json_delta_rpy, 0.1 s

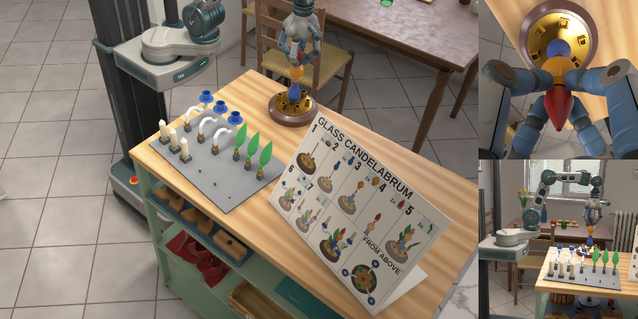R 576 133 216, -1 0 -100, -94 -33 0, 22, tips 0 -20 156, 21 0 156, 0 20 156, -19 0 156. Base. Camera 1267 -898 1042, -47 51 -72, 74 67 0

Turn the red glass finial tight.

{"arm": {"position": {"x": 0.0, "y": 0.4, "z": 0.2}, "grip": 0.17, "thumb": {"thumb_x": 0.0, "thumb_y": -2.7, "thumb_z": 0.2}, "index": {"index_x": 1.8, "index_y": 0.0, "index_z": 0.1}, "middle": {"middle_x": 0.0, "middle_y": 2.5, "middle_z": 0.1}, "ring": {"ring_x": -2.4, "ring_y": 0.0, "ring_z": 0.2}}}
